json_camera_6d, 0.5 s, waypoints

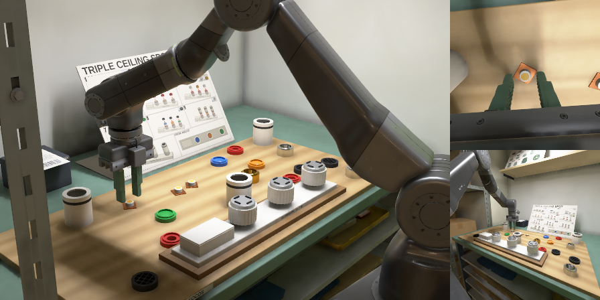R -207 93 1220, -1 93 36, 67 -26 70, 32. Base. Camera 574, 1 -93 -36
{"arm": {"position": [-0.207, 0.093, 1.220], "rotation": [-0.744, -0.250, 0.619, 0.668, -0.261, 0.698], "gripper": 0.032}, "base": [0.000, 0.000, 0.000]}

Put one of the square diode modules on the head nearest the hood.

{"arm": {"position": [-0.207, 0.107, 1.225], "rotation": [-0.744, -0.251, 0.619, 0.668, -0.260, 0.698], "gripper": 0.008}, "base": [0.000, 0.000, 0.000]}
